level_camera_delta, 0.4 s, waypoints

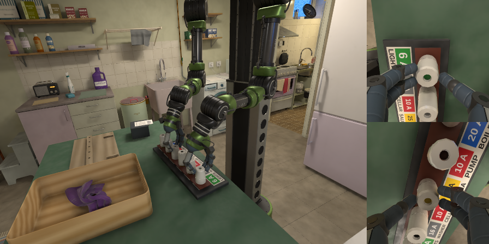R -72 434 772, 0 100 1, 62 -1 78, 32, tips 0 -25 146, 12 23 146, -12 24 147. L 29 435 594, 1 100 0, -91 1 -41, 32, tips 0 25 145, 12 -24 147, -12 -24 146. Base. Camera 529, -3 38 93, 100 7 0

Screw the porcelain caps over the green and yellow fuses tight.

R500501500500614501482t500517494i500488496m500487496 L501500500501559501482t500484495i500513496m500512497 B500500500
